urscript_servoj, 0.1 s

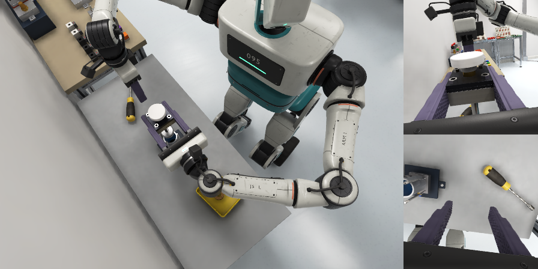R joints 127 49 -102 99 -64 102 -119, 428 -253 209, 0 0 -100, -20 -98 0, 67. L joints 90 30 -89 87 -1 46 -88, 458 -111 271, -21 -98 0, -98 21 0, 60. Torso joints 244. Base. Camera 592 265 961, -23 -31 -92, -66 75 -9
servoj([2.2158, 0.8587, -1.7845, 1.7225, -1.1143, 1.7887, -2.0720]) # right
rq_move(122) # right
servoj([1.5682, 0.5309, -1.5541, 1.5133, -0.0239, 0.7957, -1.5417]) # left
rq_move(136) # left
set_torso([0.244])
set_base([0.000, 0.000, 0.0000])

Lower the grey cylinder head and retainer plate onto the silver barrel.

servoj([2.2164, 0.8605, -1.7840, 1.7252, -1.1140, 1.7881, -2.0709]) # right
servoj([1.5194, 0.5205, -1.5527, 1.5138, -0.0395, 0.7826, -1.5772]) # left
rq_move(156) # left
set_base([0.000, 0.000, 0.0001])
